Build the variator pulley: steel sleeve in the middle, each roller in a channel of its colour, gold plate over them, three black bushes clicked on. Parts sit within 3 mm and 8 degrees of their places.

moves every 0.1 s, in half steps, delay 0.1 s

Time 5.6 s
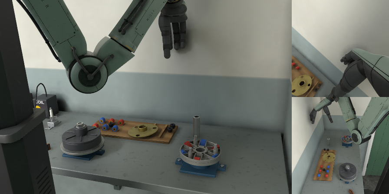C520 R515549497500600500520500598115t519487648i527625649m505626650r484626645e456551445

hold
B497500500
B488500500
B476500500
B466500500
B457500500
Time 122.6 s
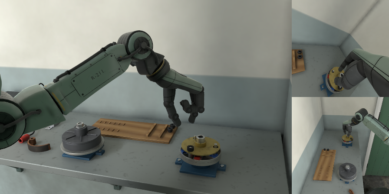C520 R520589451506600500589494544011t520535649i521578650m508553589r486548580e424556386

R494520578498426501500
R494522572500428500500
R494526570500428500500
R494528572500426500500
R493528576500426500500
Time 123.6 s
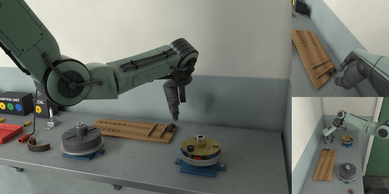C520 R516602490506600504486497599011t520535649i521578650m508553589r486549580e451545406

R495516543502476499500
R497510528502486499500
R497504511
hold
R499500498
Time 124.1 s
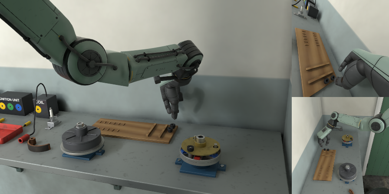C520 R515605499506600505470497595011t520535649i521578650m508553589r486549580e459537415

R502500499500500500500
hold
R500500500
hold
hold
R500514500
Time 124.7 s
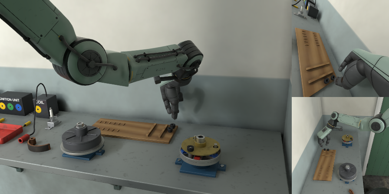C520 R515605499506600505470497595011t520535649i521578650m508553589r486549580e459536415

R502530501
R503540503
R503540503
R502530501
R500520500
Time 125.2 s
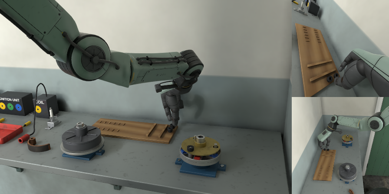C520 R516614499505600505470497595011t520535649i521578650m508553589r486549580e462534418

R500512500
R501506502
hold
R500500500
hold
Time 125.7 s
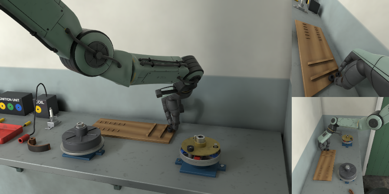C520 R516616499506600505470497595011t520535649i521578650m508553589r486549580e463533418

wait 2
Rt500504500i500497500
Rt500506500i501496500
hold
Rt500505500i501496500
Rt500502499i500499500
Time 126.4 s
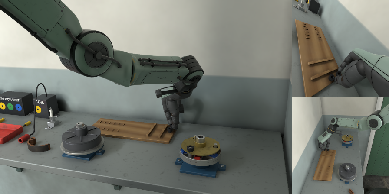C520 R516616499506600505470497595005t520539649i521575650m508553589r486549580e463533418

Rt500505498i500495498m500500499r500500498
Rt500506498i500494498m500500496r500500496
Ri501493498
R500494500t501506499i501494499m500500496r500500496
R499480498m500500496r500500497
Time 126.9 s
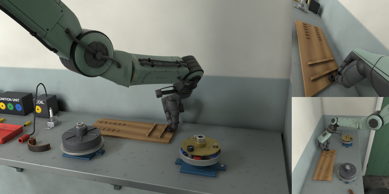C520 R516616499506600505470497595004t519540649i521573650m508553585r486549576e463533418

R504466484m500500496r500500497
R512454460m500500496r500501497
R523448430
R533444406t500506498m500500497r500501497
R538446395501498502500
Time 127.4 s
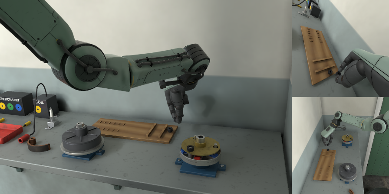C520 R520605488506600506470497595004t520540649i521574650m508553580r486550572e460538411

R541448390
R543452387498498501500m500500499r500501499
R545452387
R545460387
R546474384
